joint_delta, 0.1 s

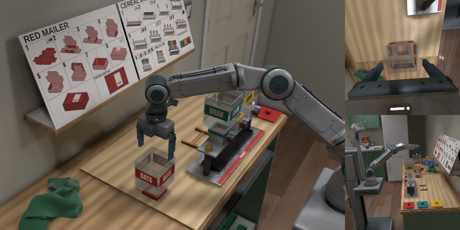R joints -16 49 27 56 -20 79 127, 633 310 205, 0 0 -100, -100 -2 0, 110. Torso joints 482. Base. Camera 52 1110 967, 46 -71 -54, -82 -56 4

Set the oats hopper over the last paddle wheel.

R511509516520483478513500 B500500500
